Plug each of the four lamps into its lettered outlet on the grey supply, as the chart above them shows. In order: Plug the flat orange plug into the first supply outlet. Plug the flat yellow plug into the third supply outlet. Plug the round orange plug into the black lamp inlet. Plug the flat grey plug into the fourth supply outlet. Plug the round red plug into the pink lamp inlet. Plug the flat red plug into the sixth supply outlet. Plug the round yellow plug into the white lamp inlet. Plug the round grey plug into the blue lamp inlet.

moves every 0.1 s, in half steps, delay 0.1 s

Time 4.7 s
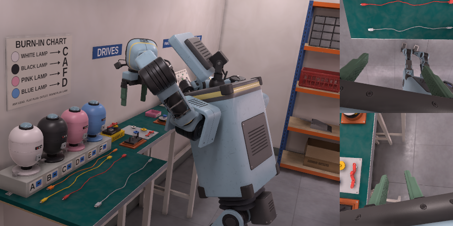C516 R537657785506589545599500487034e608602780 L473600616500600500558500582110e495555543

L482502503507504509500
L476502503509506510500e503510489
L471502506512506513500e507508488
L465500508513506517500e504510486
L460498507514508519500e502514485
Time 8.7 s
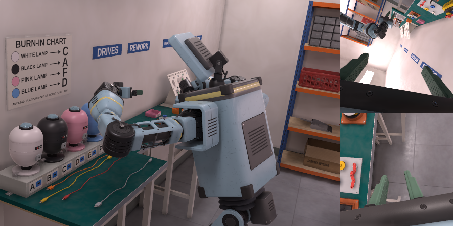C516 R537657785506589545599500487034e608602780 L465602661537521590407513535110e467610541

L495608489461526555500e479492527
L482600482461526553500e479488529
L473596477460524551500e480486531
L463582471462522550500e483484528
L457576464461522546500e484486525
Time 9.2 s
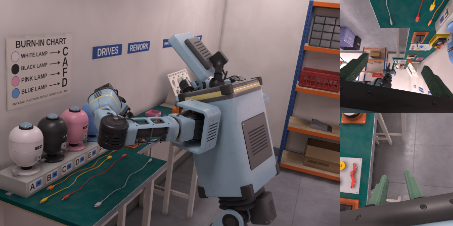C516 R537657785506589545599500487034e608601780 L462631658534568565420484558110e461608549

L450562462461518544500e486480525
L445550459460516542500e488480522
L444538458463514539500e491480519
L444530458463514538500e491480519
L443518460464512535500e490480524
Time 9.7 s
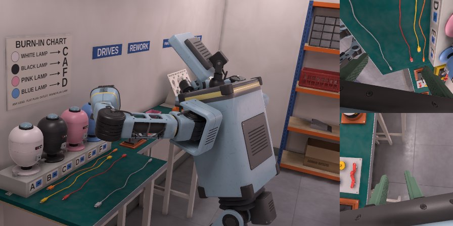C516 R537657785506589545599500487034e608602780 L448647647508595531440480578110e458603555

L445512459466508533500e493480519
L447504461469506530500e494484516
L452496464472506527500e496484514
L455494467474506524500e496484514
L461488472475504524500e497484513
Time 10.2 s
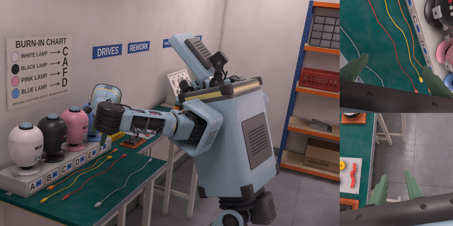C516 R537657785506589545599500487034e608602780 L433650636481598502452489587110e456598559

L466486474479502521500e497486511
L471486477482502518500e498490509
L476490480485502515500e500494506
L479490485489500512500e500492506
L485490490490500509500
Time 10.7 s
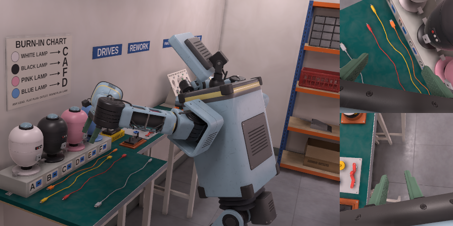C516 R537657785506589545599500487034e608602780 L424647630464592485456497590110e456595562

L492494492493500506500
L495496497497500503500
hold
L500500500
hold
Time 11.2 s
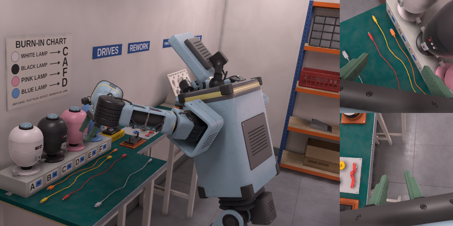C516 R537657785506589545599500487034e608602780 L421645628459589480455500590110e455594563

hold
E499496
E497480
E494459
E492448
E493456
hold
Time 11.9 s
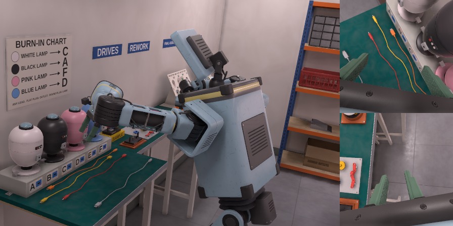C516 R537657785506589545599500487034e608602780 L422645628459589480456500590110e455594563

hold
hold
hold
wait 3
B500502501
B500506504
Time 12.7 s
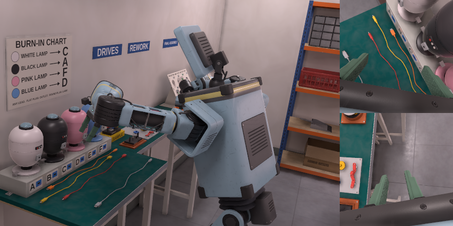C516 R537657785506589545599500487034e608602780 L422645628459589480455500590110e455594563

B500512508
B500517511
B500522514
B500526517
B500530520
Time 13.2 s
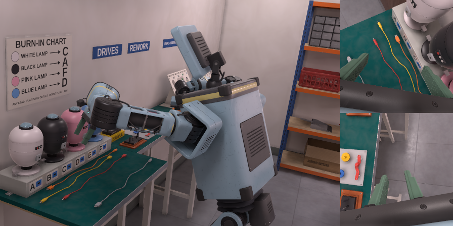C516 R528657778505589545600500490034e599602775 L418645617460589479453500588110e454594553

B500533521
B500535522
B499536523
B499536524
B500535524
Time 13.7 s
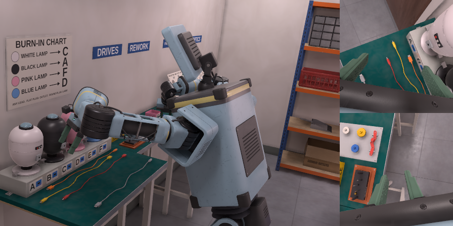C516 R507657758501589546600500498034e578602761 L410645589462589475446500584110e451594528

B500534523
B500532521
B500529518
B500525516
B499520513
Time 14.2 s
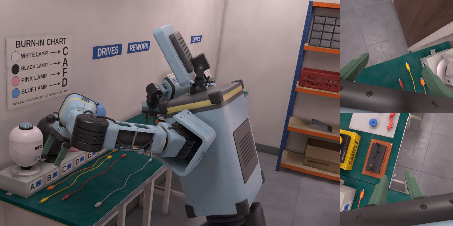C516 R487657737497589546600500507034e558602746 L404645560464589473439500579110e450594503

B500515510
B500510507
hold
hold
hold
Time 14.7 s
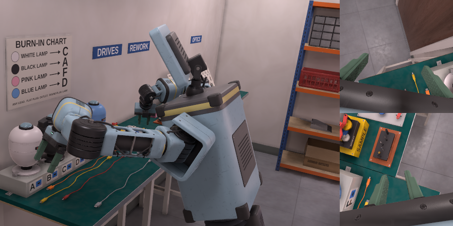C516 R480657727496589546599500510034e550602739 L403645548465589471436500577110e451594493

hold
hold
hold
hold
hold
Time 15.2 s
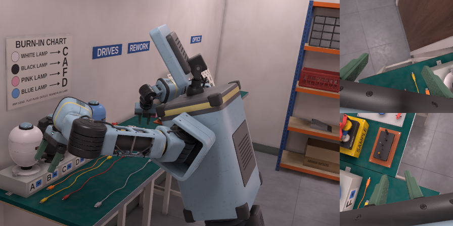C516 R480657728496589545599500510034e550602739 L403645549465589471436500577110e451594493

L501510518500498500460
L501524538500496502460
L503538562500496504460
L504546578500494504460
L503552588500492504460
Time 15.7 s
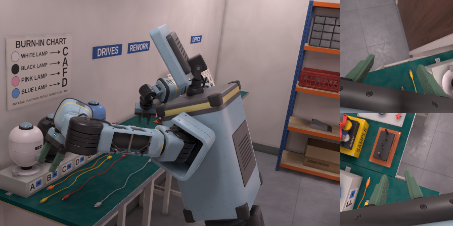C516 R480657728496589545599500510034e550602739 L404650557464589471435499576080e447594500

L504554592500492504463
L506554592502494504500e466516595
L506554592502494506500e472518597
L504554592500494506500e478524596
L503558590500494504500e484532598
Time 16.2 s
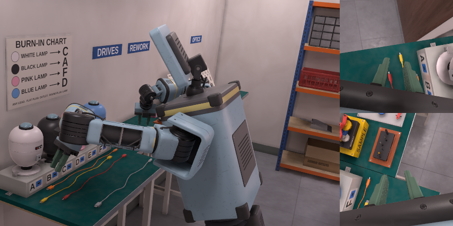C516 R480657728496589545600500510034e550602739 L405664581463587468429496571029e436598524

L494558579502494504500
L485560565502494504500
L476560546
L467558533
L468548521
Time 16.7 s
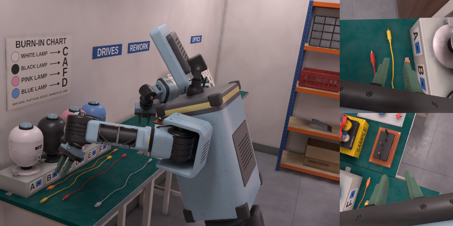C516 R480657728496589545599500510034e550602739 L402680601462586466426494567029e434608547

L475536512
L484518503
hold
hold
hold
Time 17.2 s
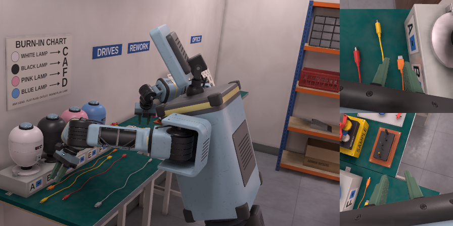C516 R480657728496589545599500510034e550602739 L396688604462587467426493567029e435614552

L511500517500506500493
L523502540498514500500
L537504563498522498500
L547504580496528498500
L552504590496532498500
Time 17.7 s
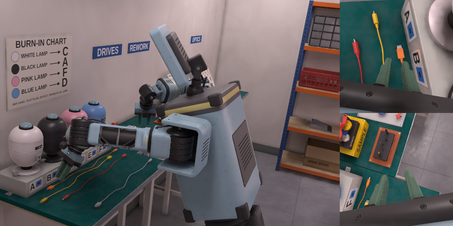C516 R480657728496589545599500510034e550602739 L401689612460586470433494574022e436614557

L556504594498534498500
L556504592498534498500
L556506594498534498500
L554506592498532498500
L551504586498530498500
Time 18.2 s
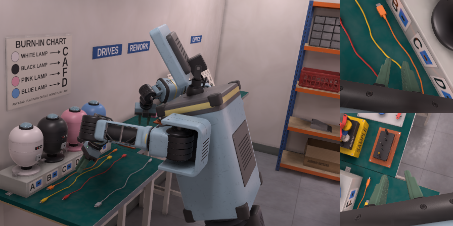C516 R480657728496589545599500510034e550602739 L416690637453586481459498591022e441616575

L538506569498526498500
L518508551498518500500
L499512532500510500500
L486516519
L477516512500500500500
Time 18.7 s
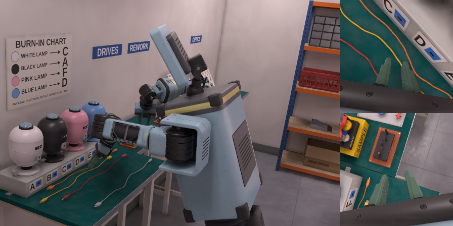C516 R480657728496589545599500510034e550602739 L424692654451586489478500597022e449619587

L475516510
L475516510
L477516510
L477514510
L479514508
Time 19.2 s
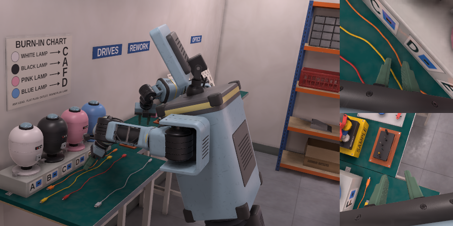C516 R480657728496589545599500510034e550602739 L417697657451587489478500597022e452623591

L488510505
hold
hold
L498500500500500500478
hold
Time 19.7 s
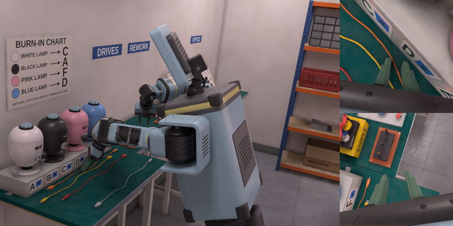C516 R480657728496589545599500510034e550602739 L414699658451586489478500597022e454625593

L500500500
hold
hold
hold
L516492503
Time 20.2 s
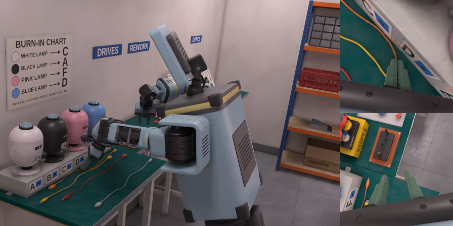C516 R480657728496589545599500510034e550602739 L414699658451587489478500597002e454625593

L531486506
L539488509
L541498509
L539506509
L531512508500500500520
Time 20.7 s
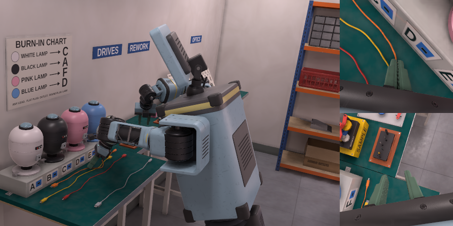C516 R480657728496589545599500510034e550602739 L423697660451586489478500598002e454623593

L518510505
hold
hold
L500498500
L500488500
L500478500
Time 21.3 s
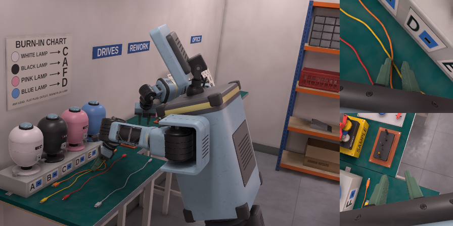C516 R480657728496589545599500510034e550602739 L426698660451586489478500598022e455624594

L500468500
L500466500
L500476500
L500492500
hold
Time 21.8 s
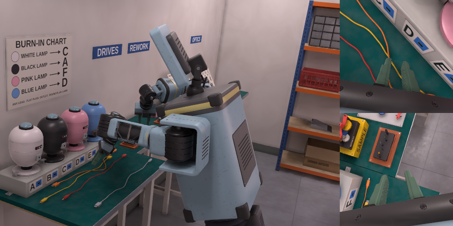C516 R480657728496589545599500510034e550602739 L426691660451586489478500598022e453619593

hold
L492496481500494500513
L485494459500488500500
L475490434500480500500
L471488414500474500500
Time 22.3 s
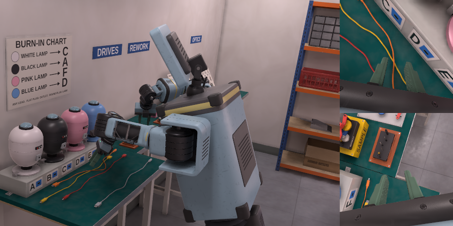C516 R480657728496589545599500510034e550602739 L424690654452586486472500596035e451618590

L466486402500470500500
L466484400500470498500
L466484398500470498500
L466484400500470500500
L466484400498470500500
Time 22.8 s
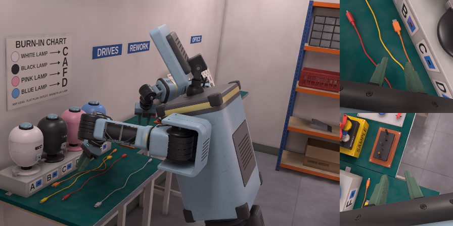C516 R480657728496589545599500510034e550602739 L415686628458587474447500585035e440614571

L466486402498470500500
L464494407500468500500
L463506419500470500500
L462528449498480498500
L460546477
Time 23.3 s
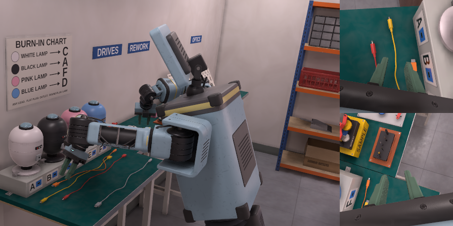C516 R480657728496589545599500510034e550602739 L405685604466587463426500567035e435612553

L468546497
L478536506
L490520505
hold
hold
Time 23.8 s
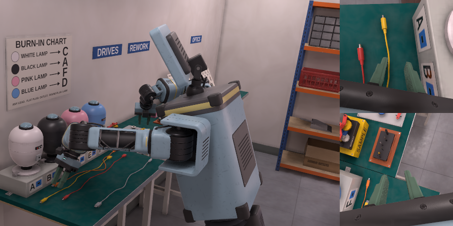C516 R480657728496589545599500510034e550602739 L399694603468587462425501566035e436618555

L500500500
L498498504502500502494
L496492520504504504500
L495488539504510506500
L496496545507510507500
L495508541507508507500
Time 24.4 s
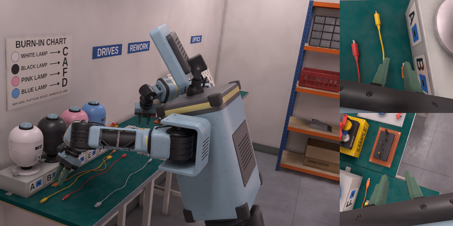C516 R480657728496589545599500510034e550602739 L398692609463587466428496569029e436617557

L496510524
hold
L500500500500502500500
hold
hold
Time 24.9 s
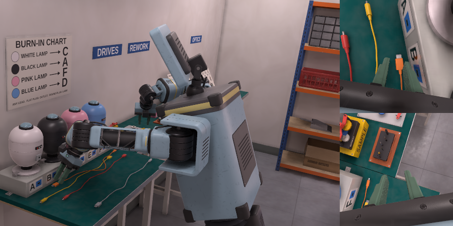C516 R480657728496589545599500510034e550602739 L398694613460586469430493571029e437618560

L502498504500506500497
L505498510500514500500
L509496515498522498500
L512496519496528498500
L514494523496532498500
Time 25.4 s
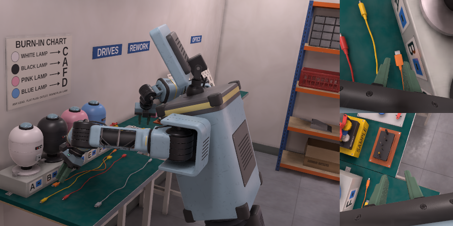C516 R480657728496589545599500510034e550602739 L399693615457586473439494579026e436617560

L514494523496534498500
L514494523498536498500e498482498
L514496523498536498500
L512496523496534498500
L510498521496532498500
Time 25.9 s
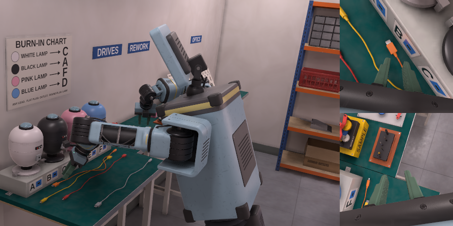C516 R480657728496589545599500510034e550602739 L403692622451586486468498595026e436614559

L506502522498526498500
L497508518500518498500
L485518515500510498500
L477526512
L485528507
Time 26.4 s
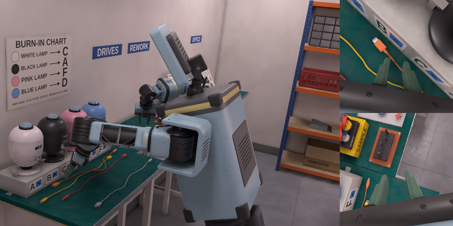C516 R480657728496589545599500510034e550602739 L402694626451587493486500599026e436614560

L494524502
L500514500
L500504500
hold
L500500500500500500474
